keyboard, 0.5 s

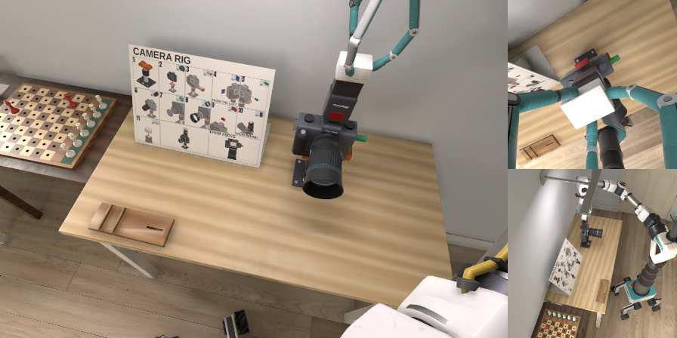R 207 346 452, -1 100 -1, 33 -1 -94, 42, tips 0 -27 198, 22 13 199, -25 14 199. Base. Camera 767, 2 85 53, 100 -2 0

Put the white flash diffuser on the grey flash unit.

> f7 x15 thumb 1 -6 2 index 8 4 5 middle -7 5 4
